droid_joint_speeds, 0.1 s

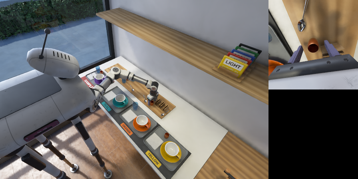R joints -28 95 105 87 84 76 32, 788 -143 50, 0 0 -100, 100 -1 0, 74. Torso joints 635. Base. Camera 87 -672 1123, 46 52 -72, 76 -65 1

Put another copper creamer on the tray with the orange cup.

[0.02, -0.04, 0.04, -0.03, 0.03, -0.03, 0.00, 0.51, 0.000, 0.000, 0.000, 0.00]
